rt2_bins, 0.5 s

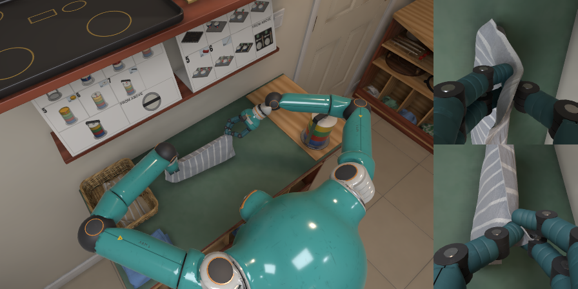R 503 -133 178, 25 71 -66, 94 -1 34, 0, tips 0 7 140, 12 13 143, -12 11 150. L 511 151 180, 35 -10 -93, 93 -1 36, 0, tips 0 5 145, 12 -2 147, -12 -1 145. Base. Camera -70 280 1148, 48 -29 -83, -55 -84 -3

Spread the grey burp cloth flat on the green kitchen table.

0 106 128 104 128 128 128 255 128 128 128 128 128 128 128 128 128 106 128 104 128 128 128 255 128 128 128 128 128 128 128 128 128 128 128 128
